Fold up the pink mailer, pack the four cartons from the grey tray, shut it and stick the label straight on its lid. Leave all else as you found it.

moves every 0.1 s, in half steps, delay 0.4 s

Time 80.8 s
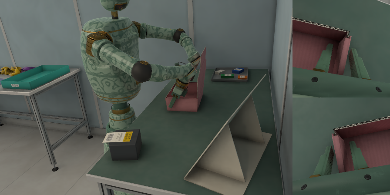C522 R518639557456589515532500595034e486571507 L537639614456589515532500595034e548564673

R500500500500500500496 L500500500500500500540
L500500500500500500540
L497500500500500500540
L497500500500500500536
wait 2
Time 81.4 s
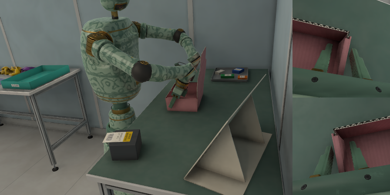C522 R518639557456589515532500595029e486572507 L537639614456589515532500595052e548564673

R499482501496500490500 L500480500495500488500
R499452501491500473500 L500442500489500467500
R497428500488500460500e472460458 L500410503484500453500
R496422501488498457500e473458462 L497402506483500448500
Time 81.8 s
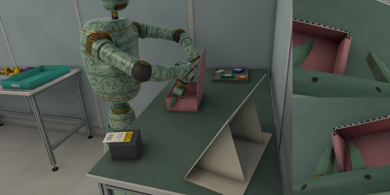C522 R518639557456589515532500595030e486572507 L537639614456589515532500595110e548564673

R504422502488494460500e486454472 L506414527487496455500
R514418503489486464500e499450484 L520436566491490470500
R525422507493474474500e509458498 L531458596495486486500
R535434512496462487500 L533472611499484496500
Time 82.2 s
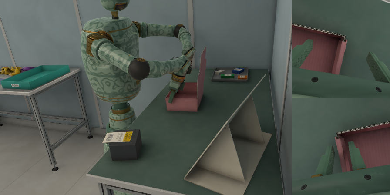C522 R518630557472596509532500595030e482566502 L538628614476597508532500595110e549555680

R539444513499456496500 L534478612501484501500
R541448512500456500500 L534482612503482503500
R532460509500466503500 L536482614501482501500
R515482505500482500500 L536482616501484501500
